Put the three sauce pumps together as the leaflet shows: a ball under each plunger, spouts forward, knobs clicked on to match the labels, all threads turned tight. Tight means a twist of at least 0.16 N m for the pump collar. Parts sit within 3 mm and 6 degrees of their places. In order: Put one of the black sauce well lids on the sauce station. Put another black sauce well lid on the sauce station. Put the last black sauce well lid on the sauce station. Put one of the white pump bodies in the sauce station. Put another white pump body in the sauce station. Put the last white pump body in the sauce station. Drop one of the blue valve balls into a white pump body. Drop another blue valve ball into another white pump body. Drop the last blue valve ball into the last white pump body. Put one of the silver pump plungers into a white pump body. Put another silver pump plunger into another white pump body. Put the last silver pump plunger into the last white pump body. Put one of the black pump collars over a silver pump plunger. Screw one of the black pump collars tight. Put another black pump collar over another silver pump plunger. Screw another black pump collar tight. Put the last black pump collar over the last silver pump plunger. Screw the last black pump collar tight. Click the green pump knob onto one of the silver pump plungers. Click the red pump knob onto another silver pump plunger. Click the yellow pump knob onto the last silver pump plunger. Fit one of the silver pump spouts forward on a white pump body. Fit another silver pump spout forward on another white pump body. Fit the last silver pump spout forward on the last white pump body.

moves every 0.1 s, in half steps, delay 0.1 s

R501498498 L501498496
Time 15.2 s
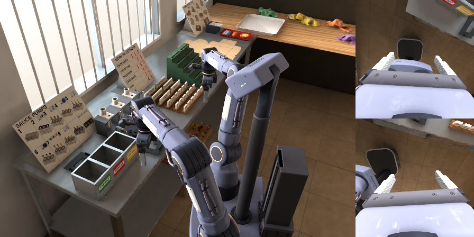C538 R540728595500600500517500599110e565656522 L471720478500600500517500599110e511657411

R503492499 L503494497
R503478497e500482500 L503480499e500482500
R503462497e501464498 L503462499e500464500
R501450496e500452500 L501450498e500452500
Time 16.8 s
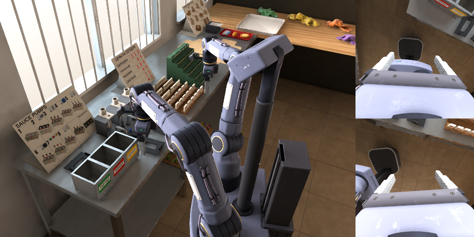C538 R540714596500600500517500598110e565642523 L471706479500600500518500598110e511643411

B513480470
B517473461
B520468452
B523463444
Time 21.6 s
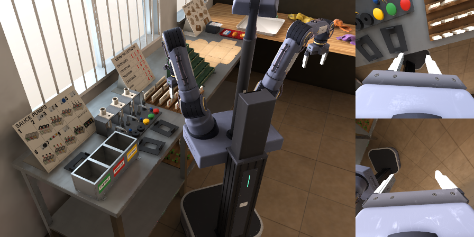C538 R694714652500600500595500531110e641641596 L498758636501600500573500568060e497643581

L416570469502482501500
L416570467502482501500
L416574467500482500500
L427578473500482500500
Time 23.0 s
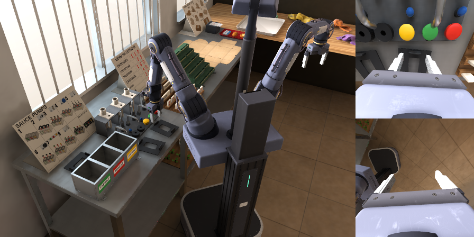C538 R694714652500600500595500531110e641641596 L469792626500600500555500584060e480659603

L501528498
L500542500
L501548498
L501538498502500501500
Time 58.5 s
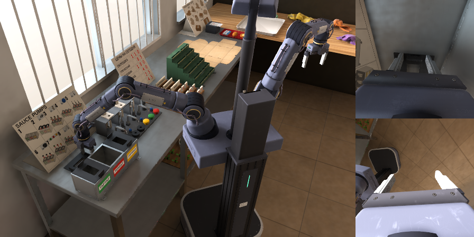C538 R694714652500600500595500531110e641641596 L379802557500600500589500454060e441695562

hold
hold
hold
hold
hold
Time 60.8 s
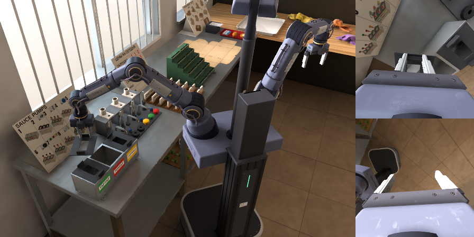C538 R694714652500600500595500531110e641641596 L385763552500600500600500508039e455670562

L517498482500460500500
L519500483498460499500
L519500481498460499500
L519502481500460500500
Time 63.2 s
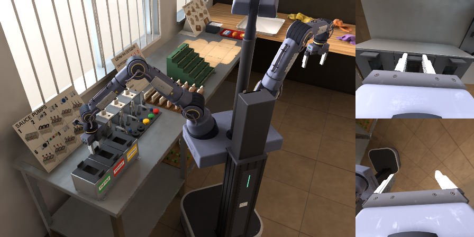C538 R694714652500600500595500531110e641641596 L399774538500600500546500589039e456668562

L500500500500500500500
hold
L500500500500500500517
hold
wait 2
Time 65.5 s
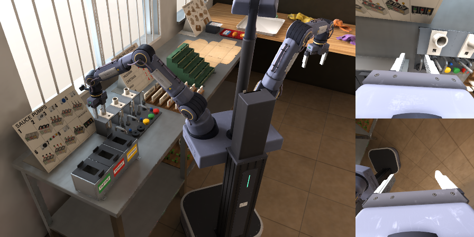C538 R694714652500600500595500531110e641641596 L394761603500600500546500589052e462667588

L493506588
L497512563
L500510530
hold
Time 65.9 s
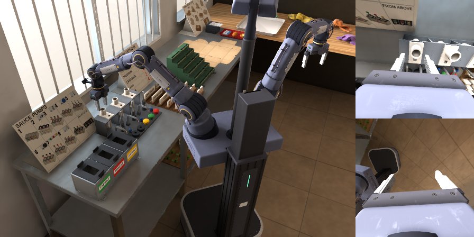C538 R694714652500600500595500531110e641641596 L393763617500600500546500589052e460672595

hold
L501498498
L501502498
L499520497
L499542497502502501500
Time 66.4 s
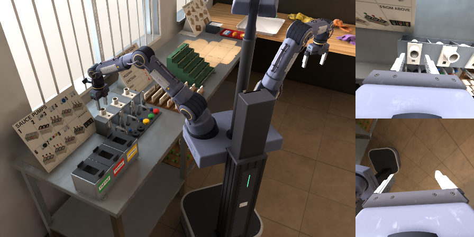C538 R694714652500600500595500531110e641641596 L393765618500600500546500589052e460673595

L501554498
L501550498
L501530496
hold
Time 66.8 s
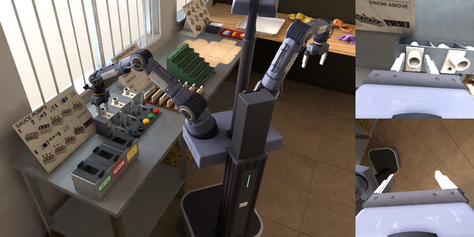C538 R694714652500600500595500531110e641641596 L393774618500600501546499589052e458676596

L501498498
L501498498500500500470
hold
hold
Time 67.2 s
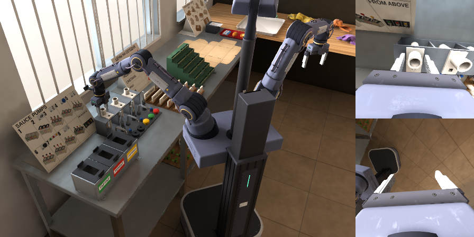C538 R694714652500600500595500531110e641641596 L393775617500600501546499589052e457677596

hold
hold
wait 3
L500480500
L500460500
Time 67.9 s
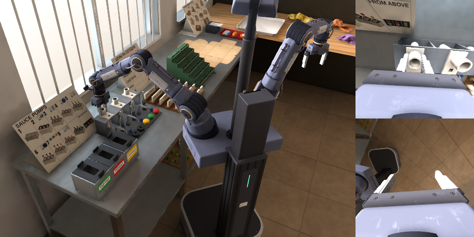C538 R694714652500600500595500531110e641641596 L393775617500600500546499589033e457677596

L501430498
L503412497
L501394496
L498394489
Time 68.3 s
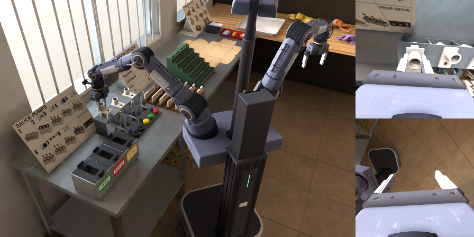C538 R694714652500600500595500531110e641641596 L392763617500600501546500589033e460672594

L482422456
L466452421
L457478396501500498500
L456486394
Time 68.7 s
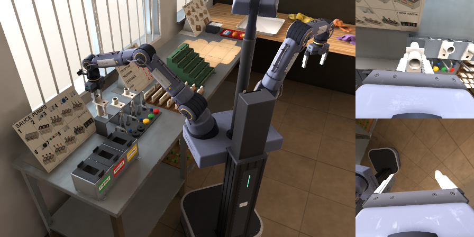C538 R694714652500600500595500531110e641641596 L389746609500600500546499589033e462667588

L456488394501500498500
L459488393
L466488389
L473488387502500501500
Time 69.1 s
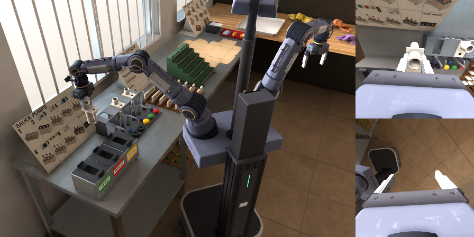C538 R694714652500600500595500531110e641641596 L380744588502600501546498589033e456671580

L482486386503500499500
L491486385
L501488386
L509488389500500500500
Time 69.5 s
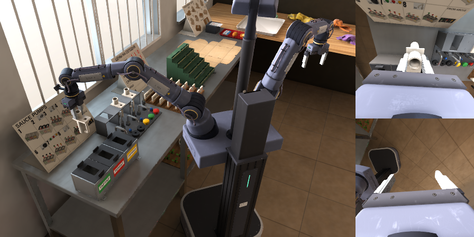C538 R694714652500600500595500531110e641641596 L375742565502600503546497589033e452674570

L519486390
L525486390501500498500
L535486393e507492462
L541488394501500498500e510490465
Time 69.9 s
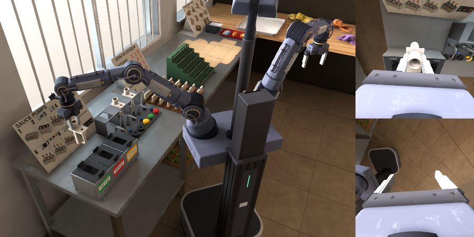C538 R694714652500600500595500531110e641641596 L378739542503600503546496588033e452674560

L547488396
L549492396501500498500
L550504399
L545520412501500498500
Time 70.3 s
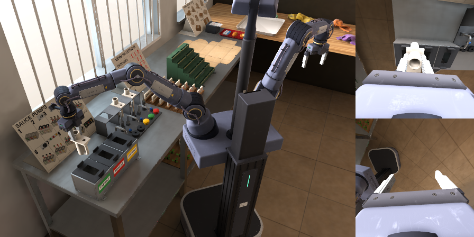C538 R694714652500600500595500531110e641641596 L387737521504600504546495588033e454671553

L532534437
L518542466
L508528490
L503512497
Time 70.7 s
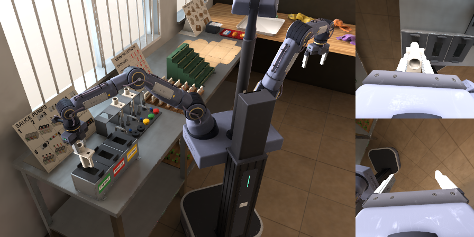C538 R694714651500600500595500531110e641641596 L393744507505600504546494588033e455672547

hold
hold
L503516503
L505536504
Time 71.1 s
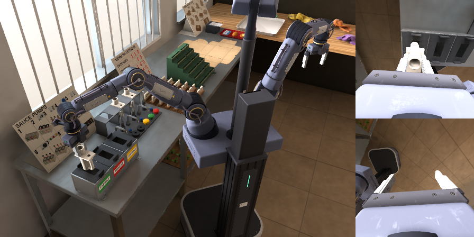C538 R694714652500600500595500531110e641641596 L393746506505600504546494588033e455673547

L507564505
L505578504
L507584505
L508570503
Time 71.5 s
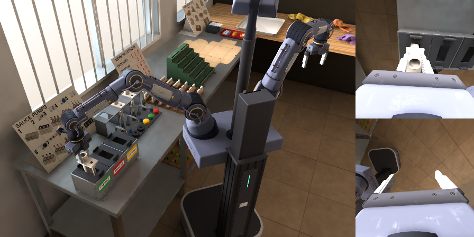C538 R694714652500600500595500531110e641641596 L394759507505600504546494588033e453675547

L508554503
L506534502
L500514500
L496502499
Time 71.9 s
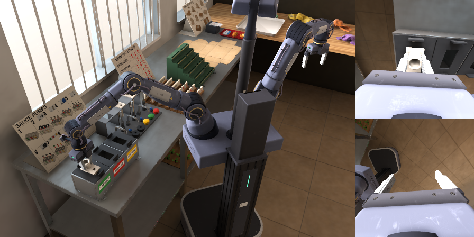C538 R694714652500600500595500531110e641641596 L395770508505600504546494588033e450679547

L494498498
L494500498
L498500499499500502500
L500502500499500504500
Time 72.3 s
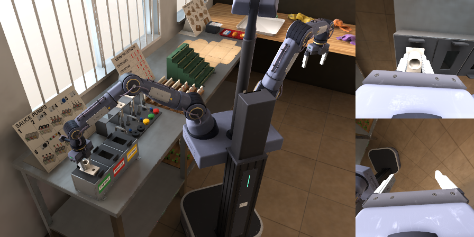C538 R694714652500600500595500531110e641641596 L394770507505600504547494588033e450680547

L501502503498500506500
L503504503495500507500
L503504503
L503506503497502503500
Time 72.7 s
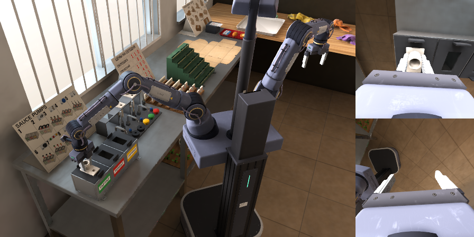C538 R694714652500600500595500531110e641641596 L395771508501600502547498588033e451678548

hold
L502500501499500502500
hold
hold
L502500501502500501517
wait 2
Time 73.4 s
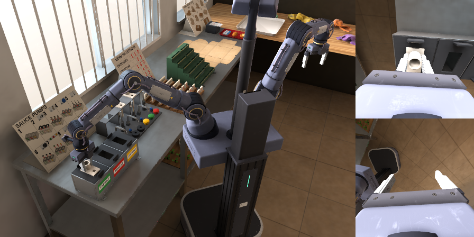C538 R694714652500600500595500531110e641641596 L395772508500600501547499588033e451677548

hold
hold
hold
L502494501
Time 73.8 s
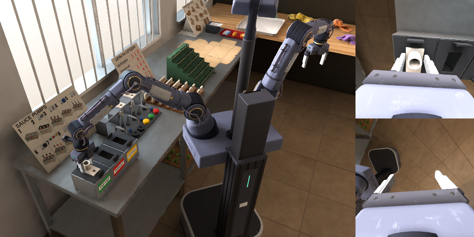C538 R694714652500600500595500531110e641641596 L395772508500600501547499588050e451677548

L502476501
L501452504
L502428520
L504418544
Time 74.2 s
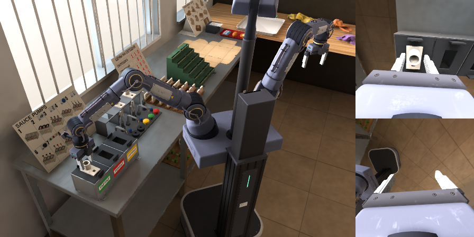C538 R694714652500600500595500531110e641641596 L395766509500600501547499588050e453675549

L507430572
L510452594
L511478610
L510494611
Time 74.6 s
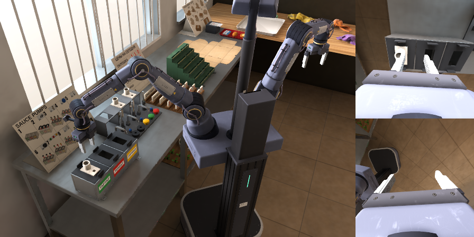C538 R694714652500600500595500531110e641641596 L396753524499600501547499588050e460665555

L510502613
L509504609
L508506611500498500500
L511508614
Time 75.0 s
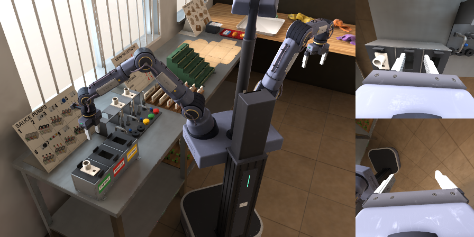C538 R694714652500600500595500531110e641641596 L398754547500600501547499588050e465659563

L510506611
L510506613
L510506613
L511506610
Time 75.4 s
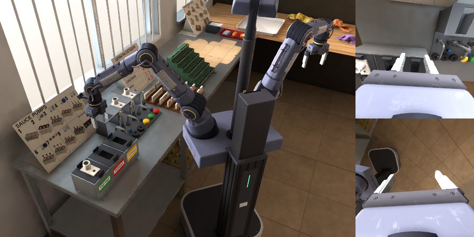C538 R694714652500600500595500531110e641641596 L400755571499600501546500589050e468657569

L510506611
L509506609e498510548
L510506611
L510506613500500500500
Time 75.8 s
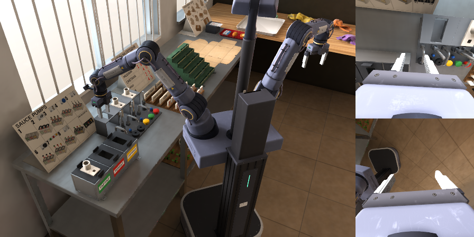C538 R694714652500600500595500531110e641641596 L402757594500600501546499589050e468658577

L510506611
L508508611
L509506609
L510506613
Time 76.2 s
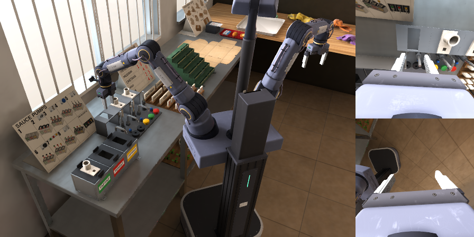C538 R694714652500600500595500531110e641641596 L404758617500600500546500589050e467661588

L510506611
L510510605
L507514579
L506518557
